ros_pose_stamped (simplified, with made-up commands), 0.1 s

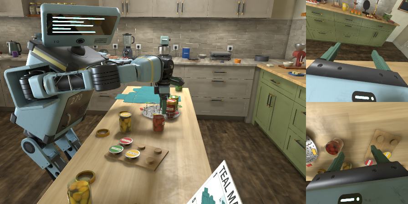R 554 4 181, 0 0 -100, 32 -95 0, 81. L 594 280 250, 96 1 -27, 1 -100 0, 94. Base. Camera 760 -976 553, -24 92 -32, 97 26 1
right_pose: {position: {x: 0.5540, y: 0.0036, z: 0.1808}, orientation: {x: -0.987, y: -0.161, z: -0.002, w: 0.000}}
right_gripper: {position: 0.0809}
left_pose: {position: {x: 0.5939, y: 0.2797, z: 0.2501}, orientation: {x: -0.797, y: -0.003, z: -0.604, w: 0.005}}
left_gripper: {position: 0.0944}
base: {forward: 0.0000, left: 0.0000, turn_left: 0.000}

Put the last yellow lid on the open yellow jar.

right_pose: {position: {x: 0.5543, y: 0.0044, z: 0.1806}, orientation: {x: -0.987, y: -0.161, z: -0.002, w: 0.000}}
left_pose: {position: {x: 0.5940, y: 0.2805, z: 0.2498}, orientation: {x: -0.797, y: -0.003, z: -0.604, w: 0.004}}
base: {forward: -0.0081, left: -0.0239, turn_left: -0.043}
